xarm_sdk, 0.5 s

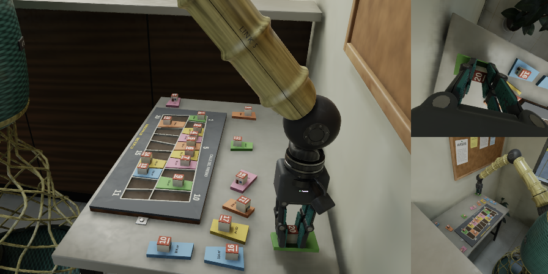R 739 -648 61, -1 1 -100, -96 27 1, 23. Base. Camera 457 -1090 541, 22 84 -49, 97 -24 1
arm.set_servo_cartesian([738.6, -648.4, 60.9, 179.6, 0.2, -105.6])
arm.set_gripper_position(175)
base.move(0.0, 0.0, 0.0)

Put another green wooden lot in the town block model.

arm.set_servo_cartesian([714.4, -527.8, 86.3, 179.4, -0.3, -107.2])
arm.set_gripper_position(2)
base.move(0.1, 0.0, 0.0)
